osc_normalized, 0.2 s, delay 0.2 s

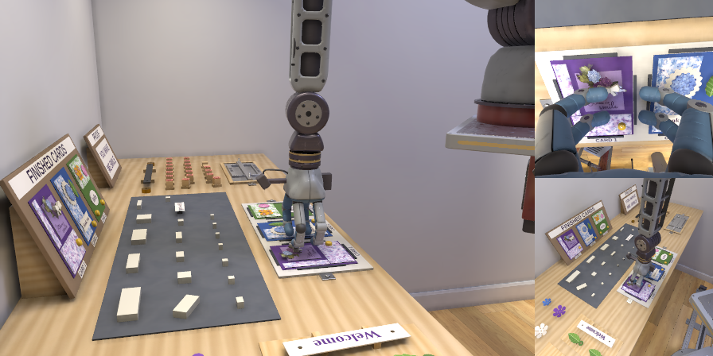R 517 265 13, 1 1 -100, 66 -75 0, 39, tips 18 -27 132, 18 27 131, -18 28 131, -18 -28 130. Base. Camera 142 1018 351, 50 -83 -24, -86 -52 0

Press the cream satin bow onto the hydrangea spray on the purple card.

[-0.023, 0.033, -0.009, 0.061, -0.058, 0.002, 0.39, 0.000, 0.000, 0.000, 0.000, 0.000, 0.000, 0.000, 0.000, 0.000, 0.000, 0.000, 0.000, 0.000, 0.000, 0.000]
